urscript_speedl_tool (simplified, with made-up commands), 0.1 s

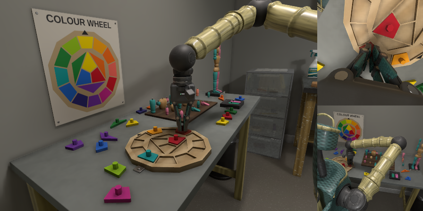R 76 250 624, 0 100 0, -100 0 9, 8. Base. Camera 297, -1 27 96, 100 4 0

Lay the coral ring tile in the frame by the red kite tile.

speedl(in_tool([-0.003, 0.000, 0.014, 0.00, 0.00, 0.00]), a=5)
rq_move(255)
set_base([0.000, 0.000, 0.00])
